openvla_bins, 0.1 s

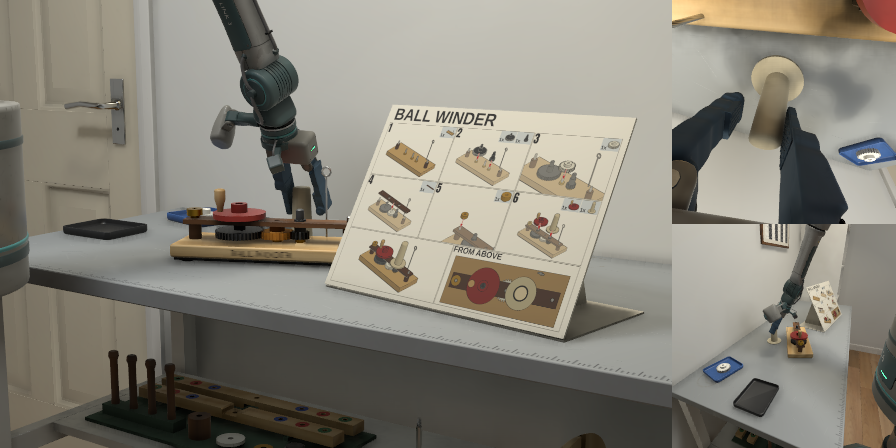R -76 -35 1893, 15 82 55, -91 -11 40, 49. Base. Camera 367, -1 -98 -18

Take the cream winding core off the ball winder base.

128 128 128 128 128 128 147 128 128 128
